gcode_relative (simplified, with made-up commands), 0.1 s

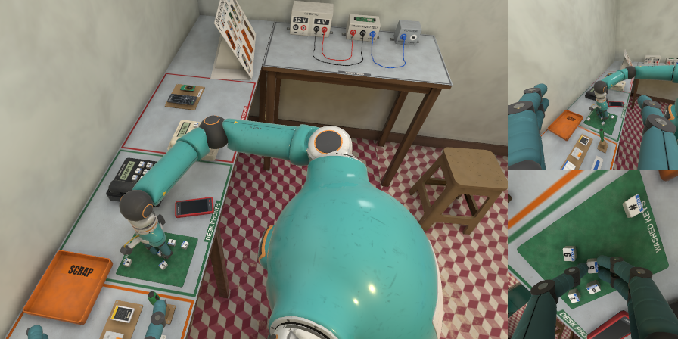R 474 24 24, -1 0 -100, 93 -36 -1, 13, tips 0 -16 146, 12 14 147, -12 14 147. L 326 286 421, 57 -81 -17, -82 -55 -14, 126, tips 0 75 145, 12 -74 147, -12 -74 147. Base. Camera 103 334 879, 18 -61 -77, -96 -29 0

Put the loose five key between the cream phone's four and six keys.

T1 G91 G1 X0.0 Y0.1 Z-0.8 A0.0 B0.0 C0.0 S0.0
T1 M100 (thumb) 0.0 2.7 -0.8
T1 M100 (index) 0.0 -1.8 -0.6
T1 M100 (middle) 0.0 -1.5 0.2
